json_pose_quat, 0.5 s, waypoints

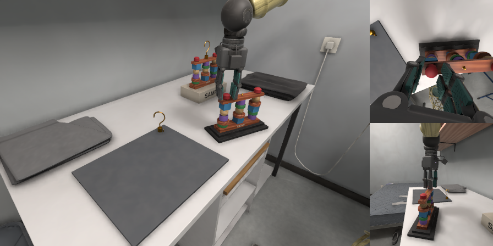R 640 -207 948, 0 0 -100, -82 -57 0, 37. Camera 457 412 1204, 41 -75 -52, -87 -49 1
{"arm": {"position": [0.640, -0.207, 0.948], "rotation": [0.001, 0.887, -0.461, -0.002], "gripper": 0.037}}

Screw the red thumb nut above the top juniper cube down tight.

{"arm": {"position": [0.640, -0.206, 0.948], "rotation": [0.000, 0.999, 0.041, -0.002]}}
